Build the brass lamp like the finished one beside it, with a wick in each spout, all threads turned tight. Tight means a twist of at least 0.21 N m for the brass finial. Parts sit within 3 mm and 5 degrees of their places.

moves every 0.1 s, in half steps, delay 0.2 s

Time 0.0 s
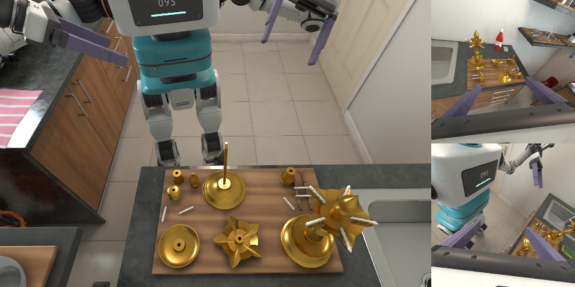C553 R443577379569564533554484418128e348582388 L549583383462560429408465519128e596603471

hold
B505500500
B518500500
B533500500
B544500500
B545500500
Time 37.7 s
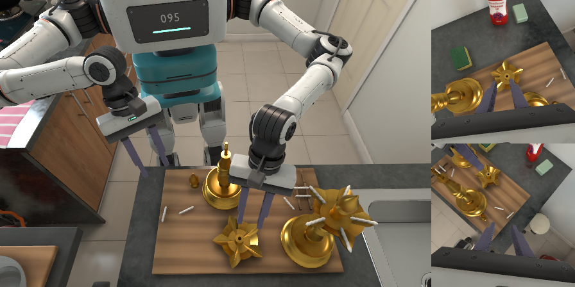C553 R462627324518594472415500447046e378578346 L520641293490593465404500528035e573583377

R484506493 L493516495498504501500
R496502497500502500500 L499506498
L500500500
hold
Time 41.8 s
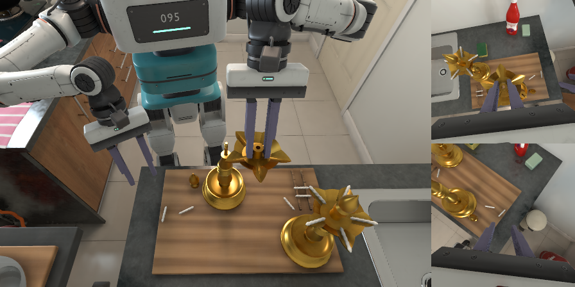C553 R456630321516594470412500453046e371580350 L523595315500593462400500501023e578561382

hold
hold
L485500510
L469500522
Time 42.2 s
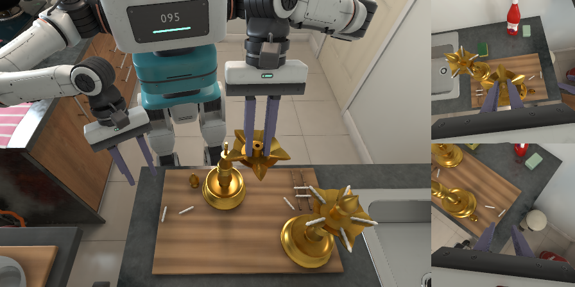C553 R456630321516594470412500453046e371580350 L522595315500593462400500500023e578561382

L451500532
L443500538
L448502534
L462504526
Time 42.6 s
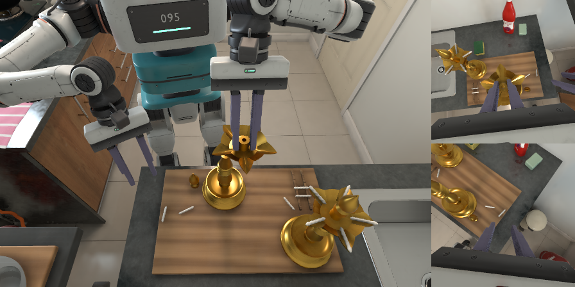C553 R456630321516594470412500453046e371580350 L515596320500593462400500500023e576560380

L478508514
L494514506
L500514500
L500512500
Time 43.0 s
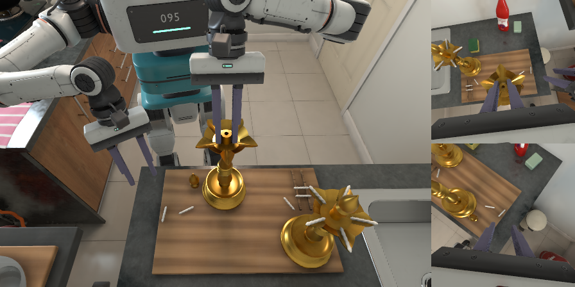C553 R456630321516594470412500453046e371580350 L507597325500593462400500500023e572560378

hold
L500500500
hold
hold
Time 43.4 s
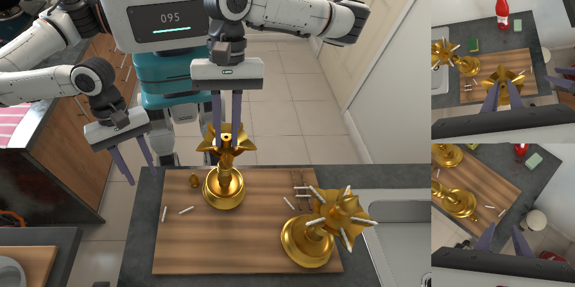C553 R456630321516594470412500453046e371580350 L507600325500593462400500500023e573561378

L500510500
L501524502
L501532502
L498534501
L498524501
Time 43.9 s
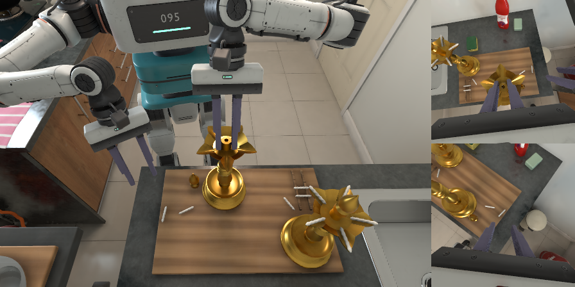C553 R456630321516594470412500453046e371580350 L508604325500593462400500500023e573563378

L500516500500500500511
L500508500
hold
hold
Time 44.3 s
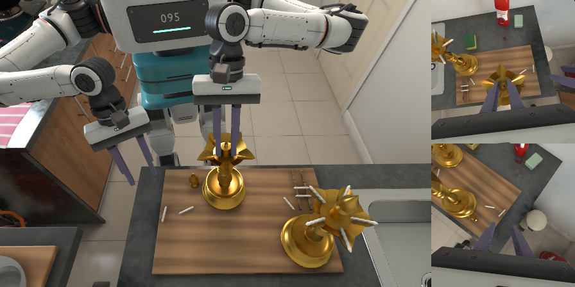C553 R456630321516594470412500453046e371580350 L508609325500593462400500500023e574566378

hold
hold
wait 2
R516508509497494499500 L500482509
R537518521496486497500 L503462519503500501500
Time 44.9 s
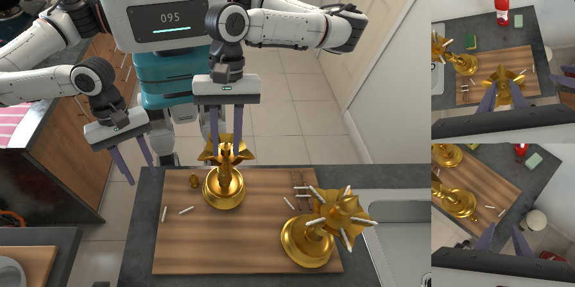C553 R456630321516594470412500453046e371580350 L508609325500593462400500500034e574566378

R560530533494478497500 L521452541510496501500e514464517
R577536540493472495500 L542454559518490499500e527448533
R582540544493470495500 L566474562523478501500e538446548
R576536542493470492500 L583502555524464503500e547474552
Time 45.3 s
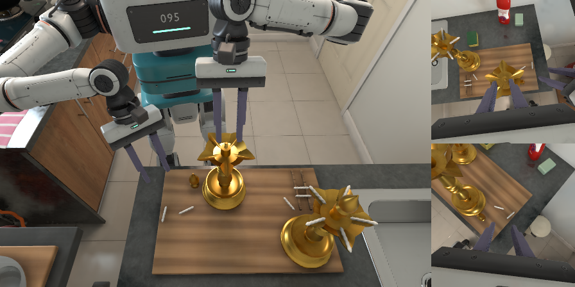C553 R465635326522593469418500442046e375582348 L511601331500594467400500498034e576562380

R557528533494478494500 L589532537518452504500e548510546
R537518521496486497500 L590554521514446504500e543528540
R518510508 L587564513511442503500e541532541
R505502502501498497500 L586564512509440504493
